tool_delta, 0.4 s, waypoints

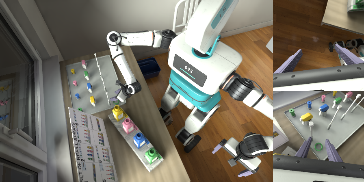R -176 1066 681, -57 77 29, 45 0 89, 52. L 406 914 209, 0 100 0, -66 0 75, 128. Base. Camera 1168, -2 83 56, 100 2 0

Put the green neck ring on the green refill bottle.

R448509560500505499500 L500500501 B500500500
